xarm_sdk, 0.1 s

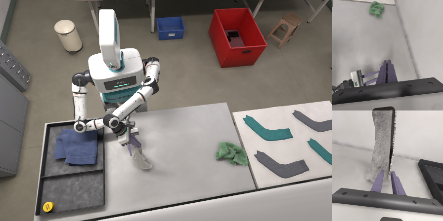R 547 -30 87, 93 -2 -38, -2 -100 0, 26. L 567 12 308, 34 40 -85, 94 -19 28, 3. Base. Camera 915 -7 1429, -41 19 -89, 30 95 7
right.set_servo_cartesian([546.7, -29.9, 86.6, 179.8, -67.7, -0.9])
right.set_gripper_position(175)
left.set_servo_cartesian([567.2, 11.7, 307.9, 161.9, -26.2, 86.6])
left.set_gripper_position(18)
base.move(0.0, 0.0, 0.0)

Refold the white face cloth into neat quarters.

right.set_servo_cartesian([546.5, -29.8, 86.7, 179.8, -67.7, -1.1])
left.set_servo_cartesian([567.1, 11.7, 308.1, 161.9, -26.2, 86.8])
left.set_gripper_position(11)
